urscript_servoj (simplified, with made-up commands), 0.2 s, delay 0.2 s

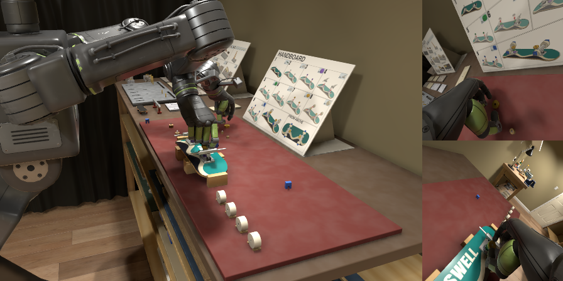R joints 107 5 -112 102 96 -103 169, 400 -52 80, 0 0 -100, 22 -98 0, 7, tips 17 32 106, 18 62 107, 7 45 62, -10 42 56, -22 41 51. L joints 101 36 -120 90 61 -72 105, 584 251 33, 0 -1 -100, -76 -65 0, 16, tips 17 -25 106, 17 -69 108, 6 -43 74, -10 -40 66, -21 -39 60. Torso joints 401. Base. Camera 136 -851 425, 31 88 -36, 94 -34 -1
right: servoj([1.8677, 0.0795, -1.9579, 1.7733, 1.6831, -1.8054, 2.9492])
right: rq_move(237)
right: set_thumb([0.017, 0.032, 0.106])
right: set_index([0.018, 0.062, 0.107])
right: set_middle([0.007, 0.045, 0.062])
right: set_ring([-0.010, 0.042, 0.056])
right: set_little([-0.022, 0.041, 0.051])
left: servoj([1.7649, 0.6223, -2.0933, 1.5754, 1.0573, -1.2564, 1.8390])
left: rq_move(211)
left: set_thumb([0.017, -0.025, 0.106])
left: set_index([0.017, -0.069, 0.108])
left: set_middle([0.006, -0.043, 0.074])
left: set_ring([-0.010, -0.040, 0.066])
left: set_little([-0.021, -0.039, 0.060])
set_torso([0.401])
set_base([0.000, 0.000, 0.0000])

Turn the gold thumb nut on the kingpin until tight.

right: servoj([1.8968, 0.0736, -1.9859, 1.7989, 1.6709, -1.7633, 2.9131])
right: rq_move(227)
right: set_thumb([0.017, 0.029, 0.107])
right: set_index([0.018, 0.064, 0.107])
right: set_ring([-0.010, 0.043, 0.056])
right: set_little([-0.021, 0.041, 0.051])
left: servoj([1.7656, 0.6235, -2.0934, 1.5781, 1.0561, -1.2564, 1.8405])
left: rq_move(212)
left: set_index([0.016, -0.069, 0.108])
set_base([0.000, 0.000, 0.0002])
